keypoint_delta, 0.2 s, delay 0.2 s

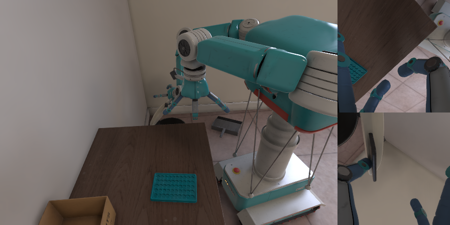R -59 698 1083, -41 55 73, -2 -80 60, 84, tips 0 -49 123, 96 0 108, 0 49 123, -96 0 108. L 49 394 497, 0 100 -5, 8 5 100, 20, tips 0 17 111, 92 0 112, 0 -16 111, -96 0 108. Camera 1278, -5 61 79, 100 8 0

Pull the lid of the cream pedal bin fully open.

R434469539498496500499505496t500503500i500500500m500500500r500500500 L459554425499499504497499495i504500496m500500500r500500500
